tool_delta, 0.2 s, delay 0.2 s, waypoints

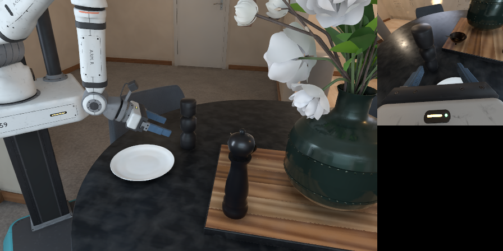R -78 406 791, 86 48 20, 24 -2 -97, 85. Camera 1295, 0 46 89, 100 0 0

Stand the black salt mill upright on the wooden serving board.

R498470506508502496500
